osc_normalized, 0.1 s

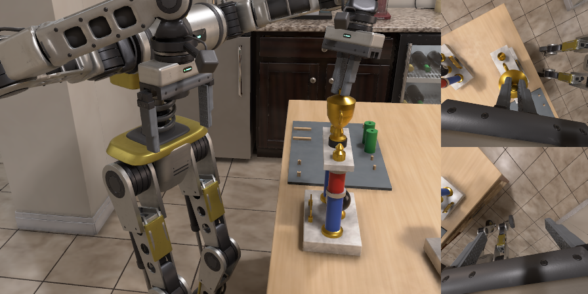R 394 -320 367, 0 0 -100, 0 -100 0, 110. L 483 62 348, -4 -26 -97, -99 17 0, 13. Camera 886 -790 668, -59 68 -44, 76 65 -3

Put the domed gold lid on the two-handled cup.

[0.000, 0.000, 0.000, 0.000, 0.000, 0.000, -1.00, 0.000, 0.000, 0.000, 0.000, 0.000, 0.000, 0.53]
